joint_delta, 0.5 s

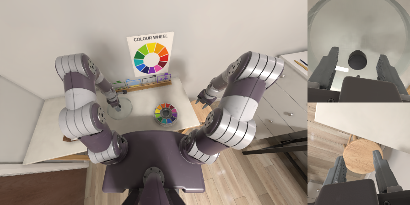R joints 27 12 36 103 0 28 -160, 360 -338 913, 0 0 -100, 73 68 0, 46. L joints 15 21 38 103 0 18 91, 381 274 855, 1 0 -100, 96 28 1, 65. Torso joints 701. Base. Head 0 60. Camera 9 0 1560, 50 0 -87, 0 -100 0

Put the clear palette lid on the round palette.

L500506503497499495501460
